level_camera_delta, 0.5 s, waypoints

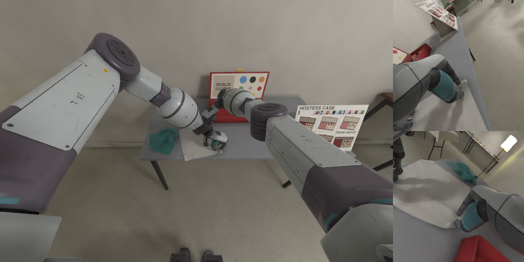R 83 711 700, 0 100 0, -97 0 -23, 3, tips 21 43 154, 23 79 156, 9 54 93. L 142 712 491, 1 100 1, -97 1 -24, 6, tips 22 -39 153, 23 -77 155, 9 -54 93. Base. Head 0 48. Camera 733, 0 74 67, 100 0 0

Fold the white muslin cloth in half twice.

R502504501500500499497t500509500i502488499m499501501 L499504500500500501494t500492500i501511500m500500500 B500500500 E500500
